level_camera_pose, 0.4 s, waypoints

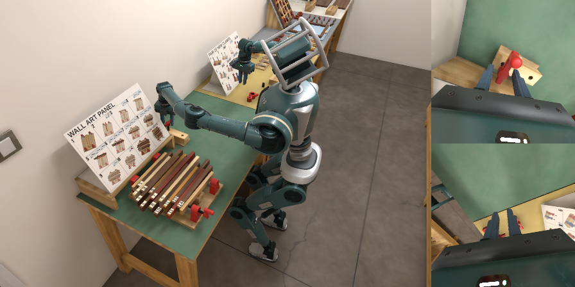R 156 836 1411, 0 100 0, -79 0 62, 18. L -249 961 1198, -2 100 -2, 97 1 -24, 40. Base. Camera 1059, 0 68 73, 100 -1 0
R539709603500600500421500562018 L438740549498600498597501476040 B500500500

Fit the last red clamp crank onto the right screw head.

L438741549498600498597501476040
